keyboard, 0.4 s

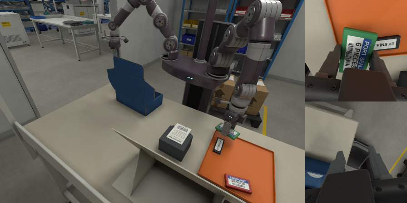R -259 391 1163, 0 100 0, 11 0 99, 48. L 390 519 539, 1 100 -1, -77 0 -64, 58. Base. Camera 592, 2 56 83, 100 -4 0

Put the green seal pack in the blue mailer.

L> a73 r13 w52 e15 x5
